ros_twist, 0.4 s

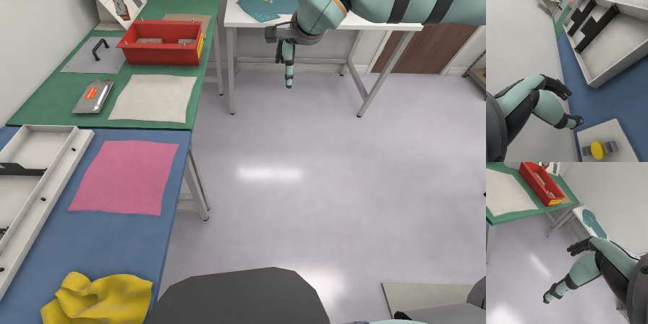R 555 -152 294, 0 0 -100, 100 0 0, 81, tips 13 -10 103, 18 89 104, 3 89 105. L 124 777 105, -2 17 -99, -99 -17 -1, 44, tips 13 -11 104, 20 -68 105, 6 -68 105. Base. Camera 112 -6 577, 57 -7 -82, -11 -99 1

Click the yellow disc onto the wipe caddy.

right_twist: {linear: {x: 0.000, y: 0.000, z: 0.000}, angular: {x: 0.00, y: 0.00, z: 0.00}}
right_gripper: {position: 0.081}
right_thumb: {thumb_x: 0.000, thumb_y: 0.000, thumb_z: 0.000}
right_index: {index_x: 0.000, index_y: 0.000, index_z: 0.000}
right_middle: {middle_x: 0.000, middle_y: 0.000, middle_z: 0.000}
left_twist: {linear: {x: -0.139, y: 0.081, z: -0.069}, angular: {x: -0.04, y: 0.01, z: 0.12}}
left_gripper: {position: 0.044}
left_thumb: {thumb_x: 0.000, thumb_y: 0.000, thumb_z: 0.000}
left_index: {index_x: 0.000, index_y: 0.000, index_z: 0.000}
left_middle: {middle_x: 0.000, middle_y: 0.000, middle_z: 0.000}
cmd_vel: {linear: {x: 0.000, y: 0.000}, angular: {z: 0.000}}
